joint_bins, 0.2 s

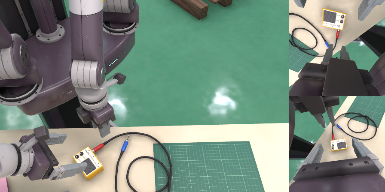R joints 42 14 34 122 50 52 9, 280 -205 119, 12 72 -69, 99 -15 1, 94. L joints -53 25 14 111 0 30 -45, 273 -97 105, -1 1 -100, -99 16 1, 28. Torso joints 678. Base. Camera 634 -313 749, -42 46 -78, 73 68 0

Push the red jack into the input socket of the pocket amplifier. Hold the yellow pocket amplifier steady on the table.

done
